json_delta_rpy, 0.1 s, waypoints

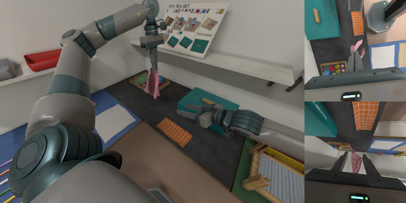R 526 153 975, 24 83 -50, -96 28 0, 60. L 578 391 1121, -1 -14 -99, -100 8 0, 2. Base. Head 38 42. Camera 122 53 1377, 58 46 -67, 62 -79 0

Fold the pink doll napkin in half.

{"right": {"position": {"x": -0.6, "y": -1.4, "z": 0.0}, "rotation": {"roll": -0.2, "pitch": 0.0, "yaw": 0.0}}, "left": {"position": {"x": 0.2, "y": 1.3, "z": -0.3}, "rotation": {"roll": -0.1, "pitch": -0.1, "yaw": 0.3}, "grip": 0.00}, "base": {"forward": 0.2, "left": 0.0, "turn_left": 0.0}, "head": {"pan": -0.9, "tilt": 0.1}}
